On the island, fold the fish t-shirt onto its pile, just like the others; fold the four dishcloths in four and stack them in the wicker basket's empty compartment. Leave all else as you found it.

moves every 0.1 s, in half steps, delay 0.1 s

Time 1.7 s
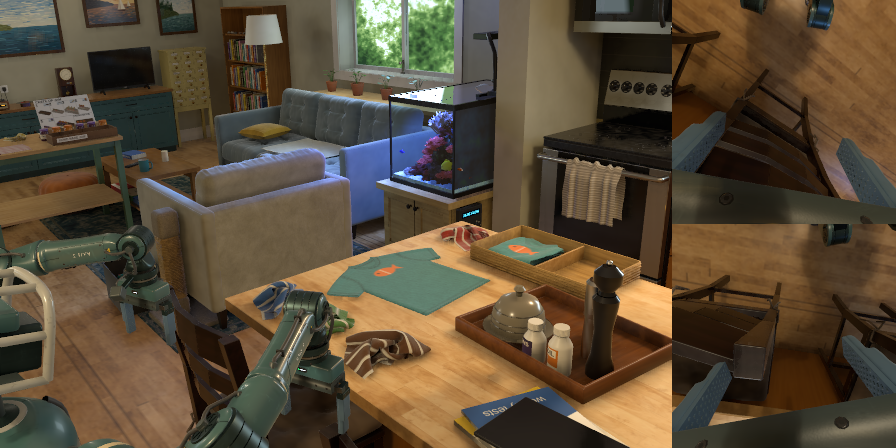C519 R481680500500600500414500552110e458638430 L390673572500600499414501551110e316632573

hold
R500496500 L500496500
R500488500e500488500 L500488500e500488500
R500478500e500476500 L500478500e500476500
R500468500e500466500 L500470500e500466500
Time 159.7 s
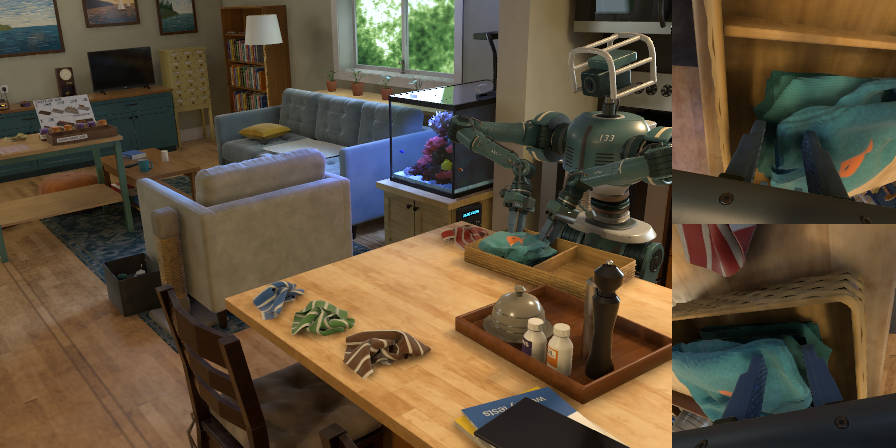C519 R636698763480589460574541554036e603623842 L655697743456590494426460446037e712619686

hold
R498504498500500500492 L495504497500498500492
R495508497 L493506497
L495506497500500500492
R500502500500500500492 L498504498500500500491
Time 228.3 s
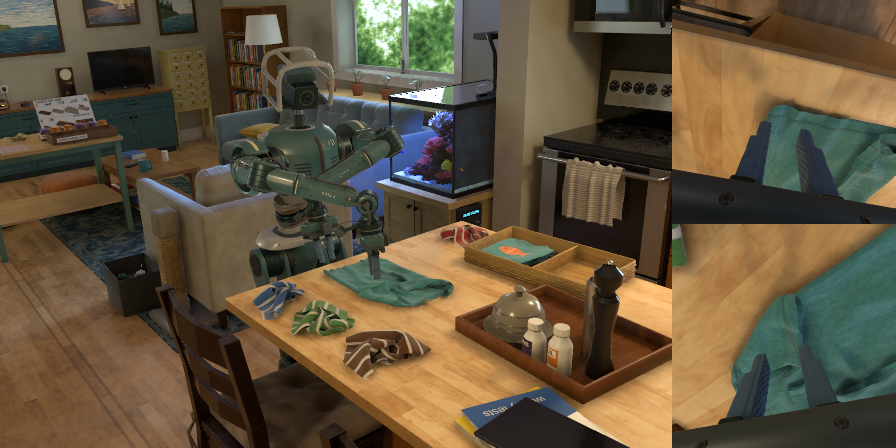C519 R516693686507600493479508597030e441620703 L488696731518597485582493556026e538615774

R490452492504486501500 L589446517501530504500
R489452494504486501500 L589446519501532504500
R489452494504486501500 L589444519503532504500e586472573
R490452492504486501500 L589446519502532502500
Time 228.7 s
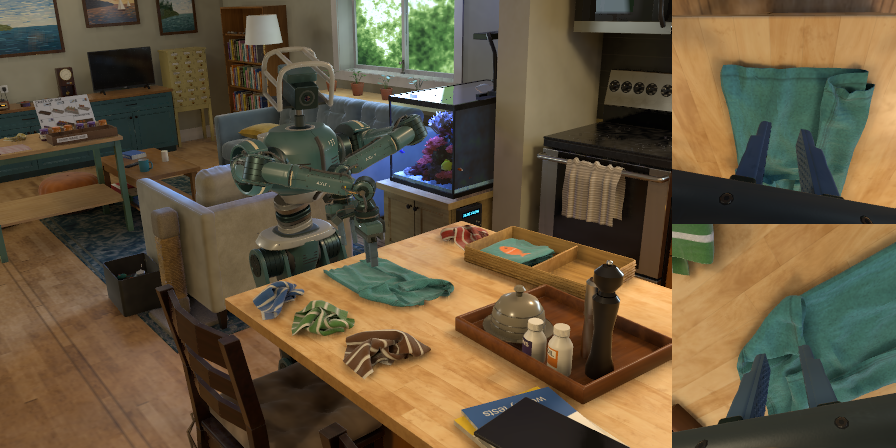C519 R514683685507600497468505595030e438616703 L507684736510598482594496535026e558608788

R490452492505488503500 L589446519502532502500
R491452494505488503500 L589444519503532504500
R491452494504486501500 L589446519503532504500
R489454494504486501500 L587450518502532502500
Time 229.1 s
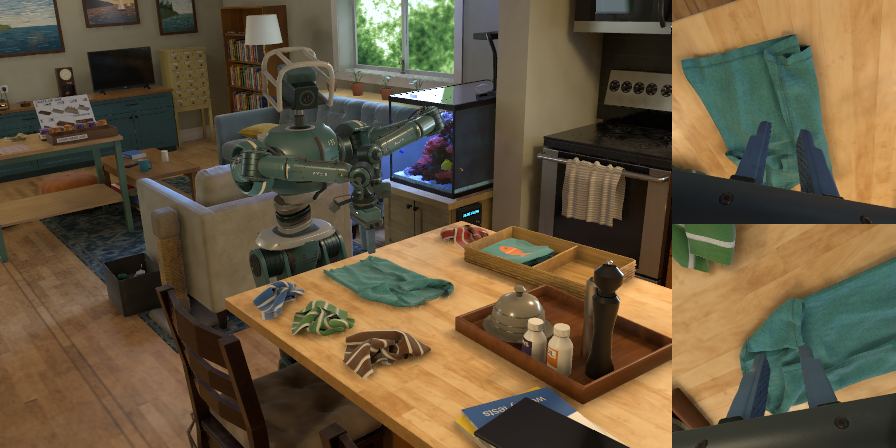C519 R512672683506600501459501591030e437613704 L527672740502598482599499511026e573608806

R489468494502490502500 L572466502504534499500
R493484497500492500500 L555482489506536497500
R493492497500494500500e494490503 L548492482506536497500e505506503
R491492498500494500500 L547492481506536497500
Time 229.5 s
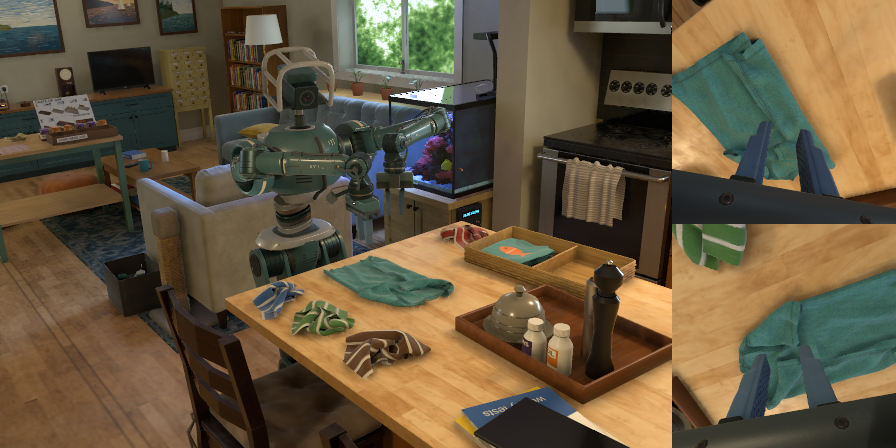C519 R510667682505600503453500588030e436611704 L540666739498599485599500484026e578610812

R494490499500494500500 L548492482503536495500
R494490499500494500500 L548492482503536495500
R493490497500494500500 L548492482504534497500
R491490498500494500500 L548492484506534497500
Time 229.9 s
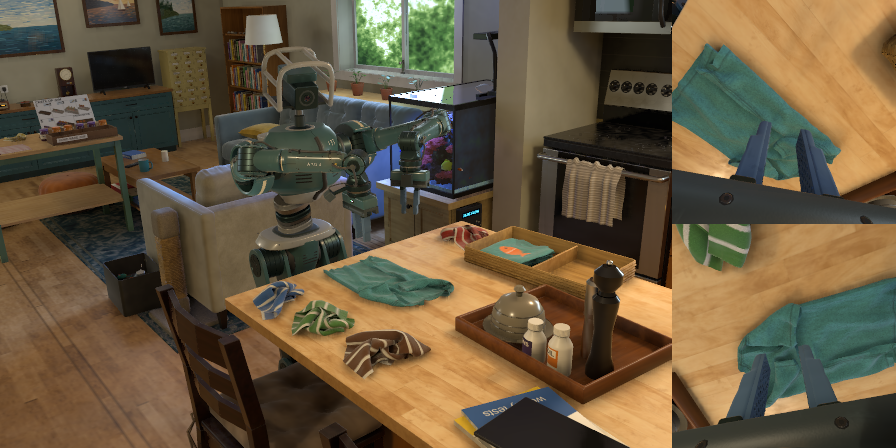C519 R509665682505600503449500586030e435610704 L551664735496599489591499458026e578612812

R492490500500494500500 L548492484506536497500
R494490499500492500500 L546492483504536497500
R494492499500492500500 L548492482504536497500
R494492499500494500500 L549492482503536495500
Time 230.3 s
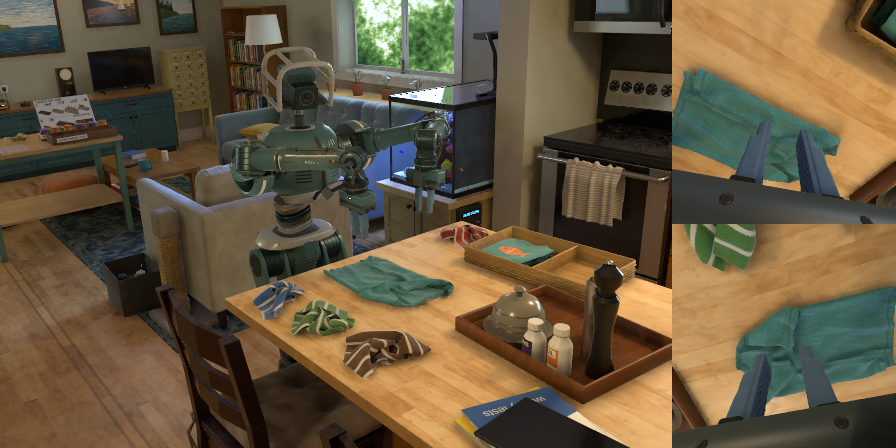C519 R507662681505600503444500583030e433609704 L562662732495600494576500435026e577614808

R492490500500494500500 L548492482503534495500
R492490500500494500500 L544492485504532497500e488498480
L527494491502520500500e491496487
L507498496
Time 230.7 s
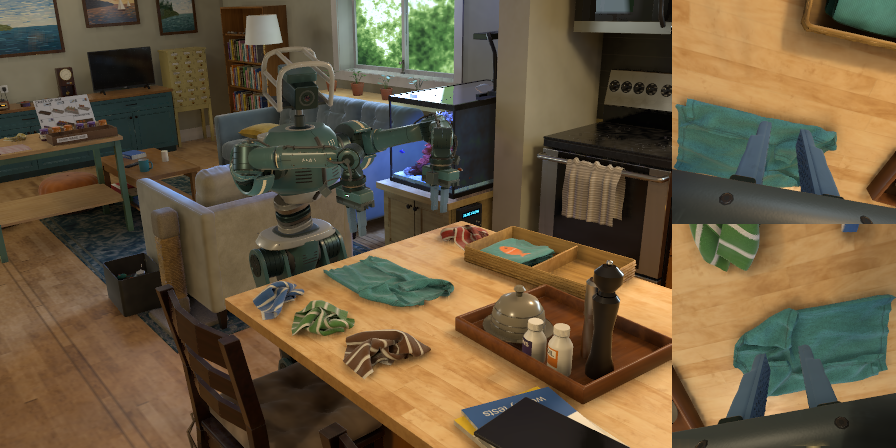C519 R506661681505600503441500581030e432609704 L570660729495600497559500420026e575614804

hold
L500500502500500498500
hold
L500500500
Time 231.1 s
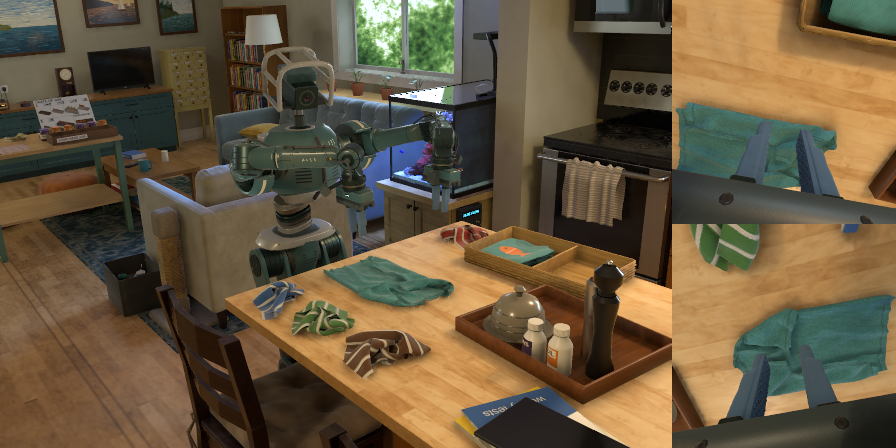C519 R506661681505600503441500581030e432609704 L570660729496600497559500419026e575614805

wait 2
R503526504497510496504 L481528475502500500536
R504552509493518495500 L462556450
R504564509493522493500e482514493 L454566440502500498500
R506560509494524491500e485510495 L456562441502500498500
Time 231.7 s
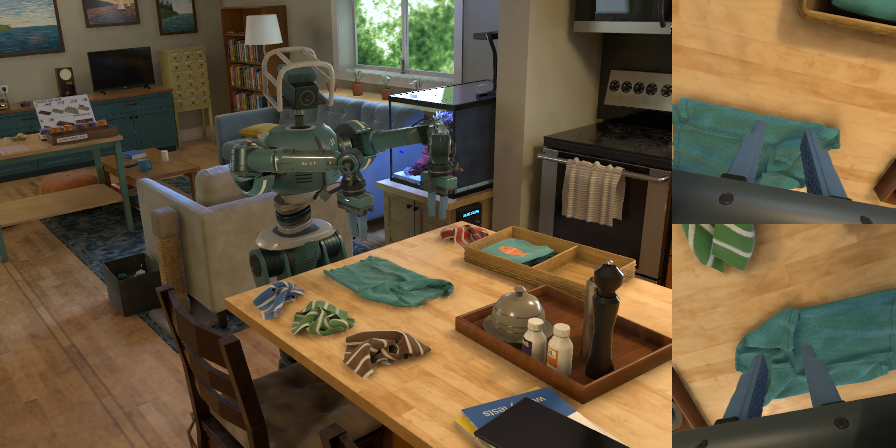C519 R506668683507600499448504586034e429611703 L565668722497600498559500419044e570619796

R507558513494522491500 L456562443502500498500
R504560511494522491500 L457564445
R504562509495522493500 L456564443500500498500
R506558511493522493500 L457562445502500498500
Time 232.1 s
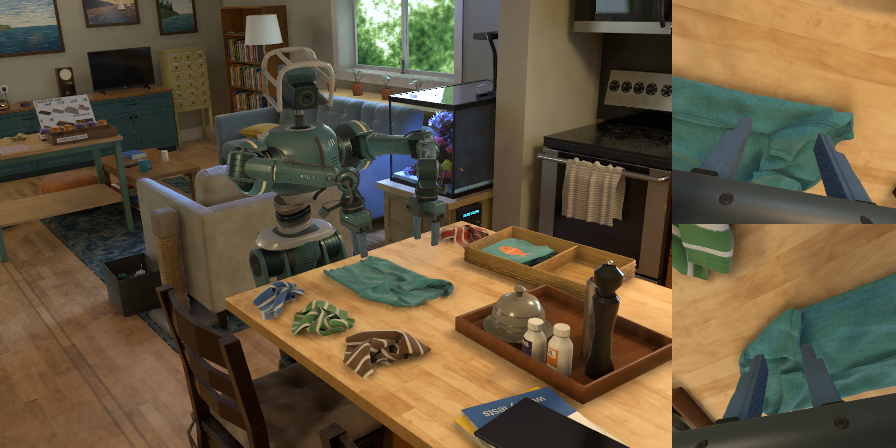C519 R508682685513599493465511593034e427615701 L556682709498600499559500419062e558627782

R504552511495520493500 L460558451502500498500
R504546509495516493500 L465552456
R503542506495514495500e506508499 L475544464500500498500
R503536504e506508499 L486534482
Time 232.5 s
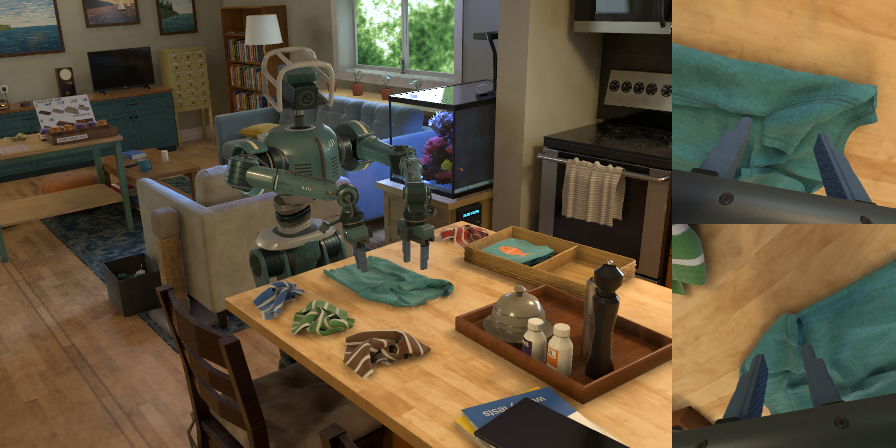C519 R508693688517598486479517596034e428618701 L547694698500600500559500419062e539636772

R502530502e506510499 L497526496
R502530502 L502526502
R502528500 L502524500
R500528500 L502524500
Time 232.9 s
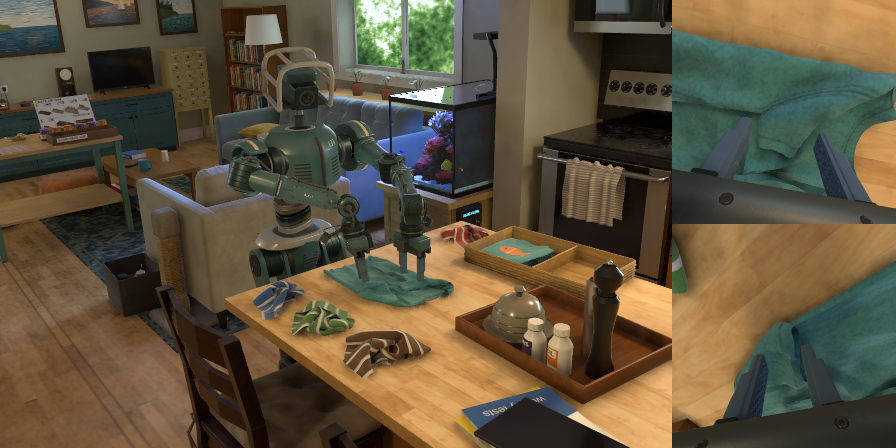C519 R509700688517597486481518597034e429621700 L546701697500600500559500419062e537640771

R500528500 L500526500
R500530500 L500526500
R502524500 L500520500
R500514502 L498510500
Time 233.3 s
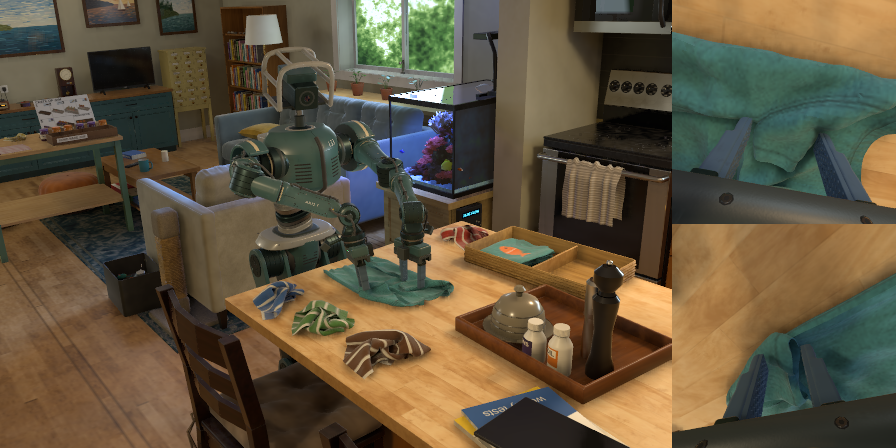C519 R509707688517598486481518597034e431624700 L547706697500600500559500419062e535643771

L500502500
R500498500
hold
hold
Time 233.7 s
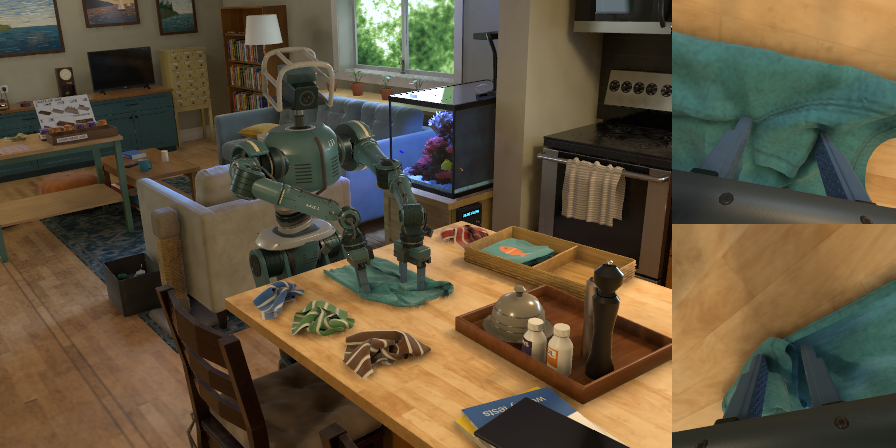C519 R509707688517597486481518597034e431625700 L546707697500600500559500419062e535643771

hold
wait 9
R500500498 L493502495497500507500
R502500498 L486502493492500512500
R502500498 L484502491489500514500
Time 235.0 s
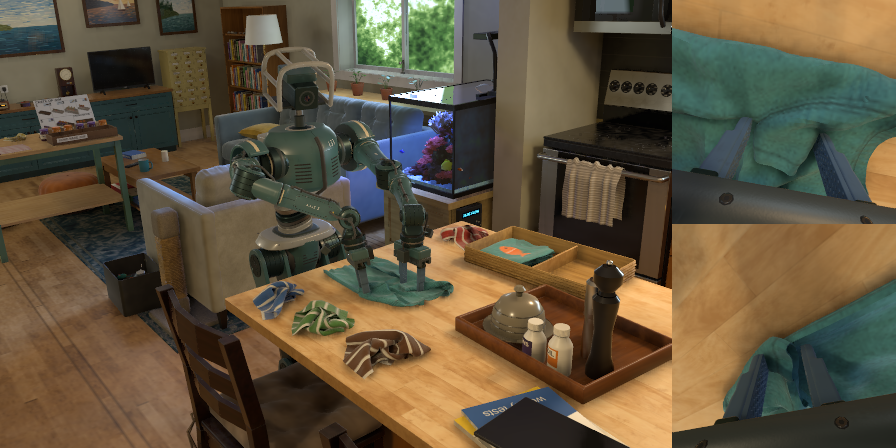C519 R509707688517597486481518597034e431625700 L545707696496600497559500419062e537643772

R502502498 L486500491489500514500
L491500494494500509500
hold
hold
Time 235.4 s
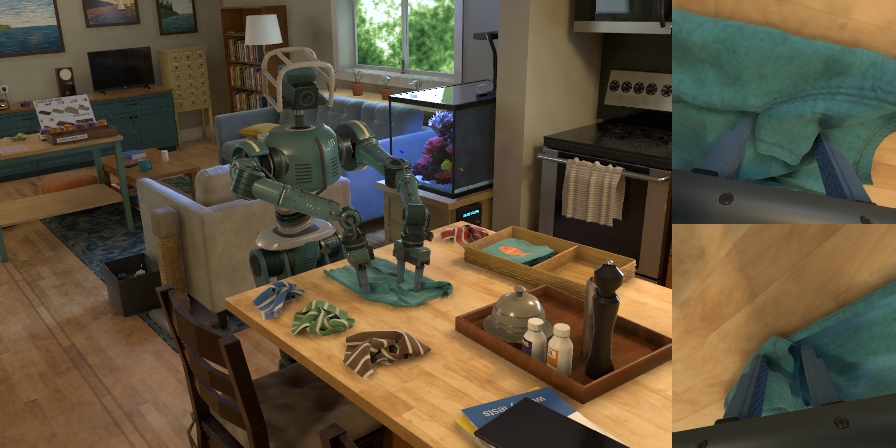C519 R509708688517597486481518597034e431625700 L543707695489599492559500419062e541643773

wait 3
R500500500500500500493 L498500500500500500493
hold
R500500500500500500493 L502500500500500500493
R500500500500500500493
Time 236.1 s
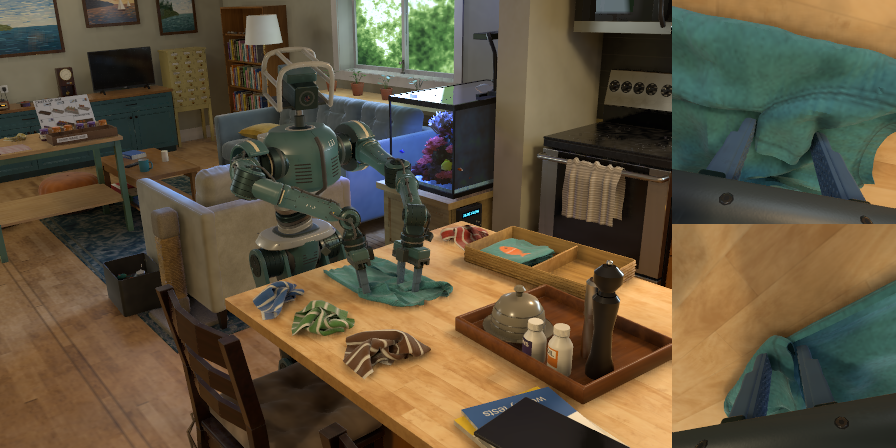C519 R509708688517597486481518597023e431625700 L543707695489599492559500419051e541643773

R500500500500500500493 L498500500500500500493
R500500500500500500493
R500500500500500500494 L502500500500500500493
R500500500500500500495 L502500500
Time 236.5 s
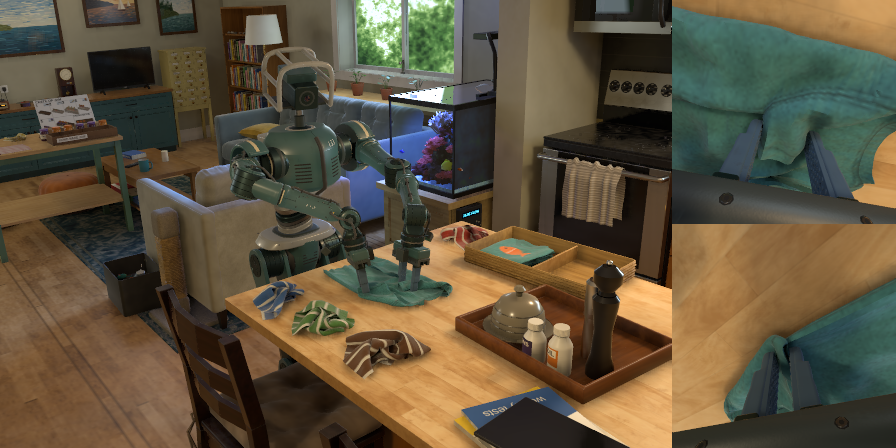C519 R509708688517597486481518597010e431625700 L543707695489599492559500419038e541643773

R500500500500500500497 L498500500500500500493
R500500500500500500497
L502500500500500500493
hold
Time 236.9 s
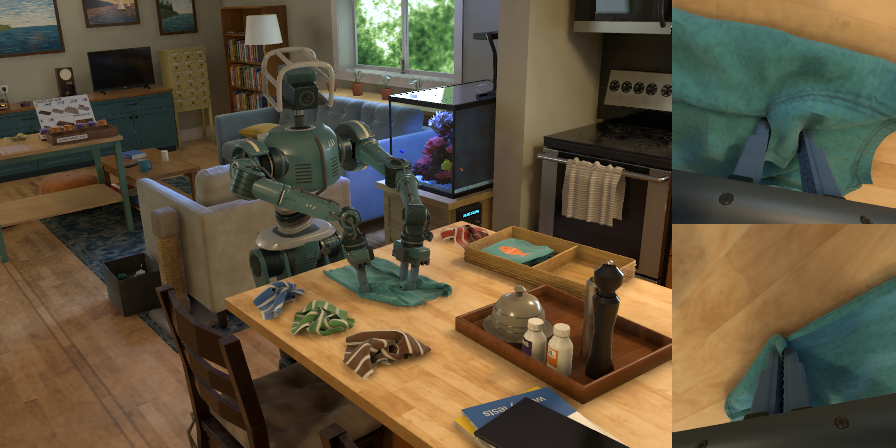C519 R509708688517597486481518597003e431625700 L543707695489599492559500419024e541643773

L498500500500500500493
hold
L502500500500500500494
hold
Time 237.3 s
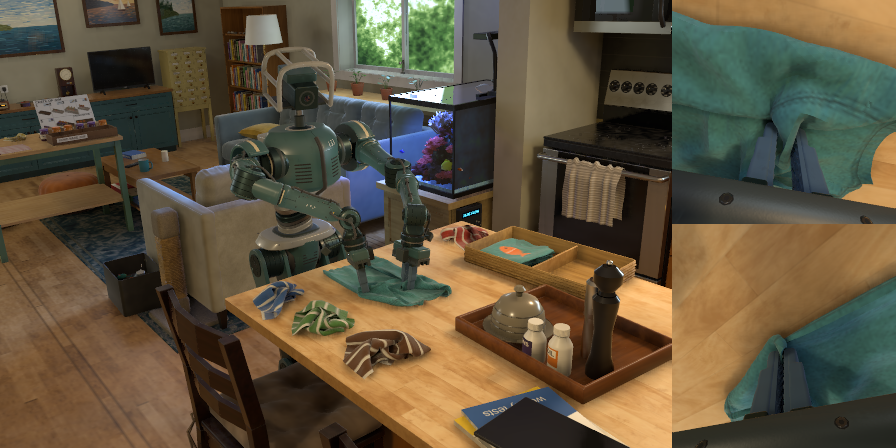C519 R509708688517597486481518597003e431625700 L543707695489599492559500419011e541643773

L498500500500500500497
Le502492500
hold
hold
